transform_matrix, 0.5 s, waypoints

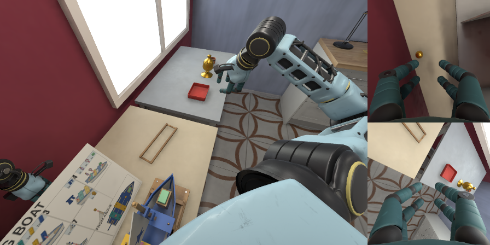R 400 -449 367, 44 -14 -89, 83 -32 46, 23, tips 19 -20 131, 19 19 131, -19 19 131, -19 -19 131. L 543 279 96, 3 -2 -100, -92 -40 -2, 37, tips 19 27 131, 19 -27 131, -19 -26 131, -19 26 131. Base. Camera 116 -47 694, 52 -38 -76, -59 -81 0
right matrix: 0.349 0.825 0.444 0.400 0.937 -0.323 -0.137 -0.449 0.030 0.463 -0.886 0.367; gripper: 0.023; thumb: 0.019 -0.020 0.131; index: 0.019 0.019 0.131; middle: -0.019 0.019 0.131; ring: -0.019 -0.019 0.131
left matrix: 0.396 -0.918 0.027 0.543 -0.918 -0.397 -0.017 0.279 0.026 -0.018 -0.999 0.096; gripper: 0.037; thumb: 0.019 0.027 0.131; index: 0.019 -0.027 0.131; middle: -0.019 -0.026 0.131; ring: -0.019 0.026 0.131
base: 0.000 0.000 0.000

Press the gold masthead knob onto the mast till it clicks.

right matrix: 0.349 0.825 0.444 0.400 0.937 -0.323 -0.136 -0.449 0.031 0.463 -0.886 0.367; thumb: 0.019 -0.020 0.130; middle: -0.019 0.020 0.131; ring: -0.019 -0.019 0.130
left matrix: 0.836 -0.548 0.005 0.558 -0.548 -0.836 -0.001 0.284 0.004 -0.002 -1.000 0.078; ring: -0.019 0.027 0.131
